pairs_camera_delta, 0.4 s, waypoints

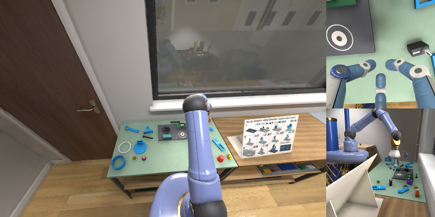R 275 184 878, -1 76 64, 85 34 -39, 19, tips 0 -18 147, 16 9 147, -15 9 147. Base. Camera 1623, 0 -75 -66

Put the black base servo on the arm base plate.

position x=+69 y=+1 z=-5 rotation rx=+0.4 ry=+24.8 rz=+20.9 grip=+1 thumb thumb_x=+0 thumb_y=-1 thumb_z=+1 index index_x=+0 index_y=+0 index_z=+0 middle middle_x=+0 middle_y=+0 middle_z=+0 | base forward=+0 left=+0 turn_left=+0.0
